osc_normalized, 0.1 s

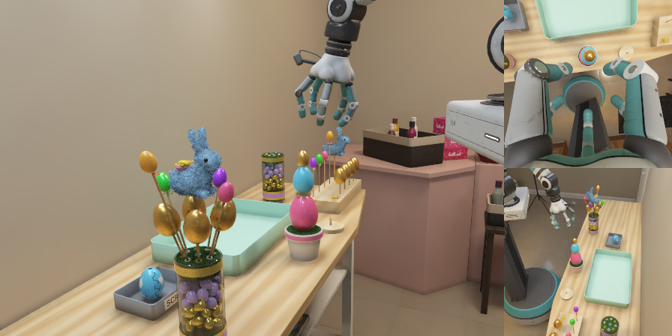R 410 -245 389, 20 -14 -97, -97 -16 -18, 84, tips 0 -51 146, 48 -15 146, 29 40 147, -29 40 147, -48 -16 146. Base. Camera 462 848 507, 12 -97 -22, -99 -11 -4

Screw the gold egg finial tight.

[-0.034, 0.030, 0.031, -0.024, -0.037, -0.001, -0.31, 0.000, -0.014, 0.000, 0.010, -0.001, 0.000, 0.006, 0.011, 0.000, -0.006, 0.011, 0.000, -0.011, -0.001, 0.000, 0.000, 0.000, 0.000]
